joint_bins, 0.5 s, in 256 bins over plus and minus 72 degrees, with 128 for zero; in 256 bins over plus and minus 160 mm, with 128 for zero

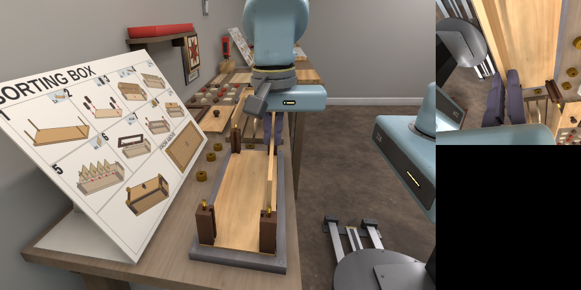R joints -43 30 -22 119 9 39 87, 449 189 112, 0 0 -100, 100 0 0, 5. Torso joints 528. Base. Camera 443 574 297, 23 -86 -46, -97 -22 -7

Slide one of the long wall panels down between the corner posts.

132 136 133 130 137 116 126 0 128 128 128 128
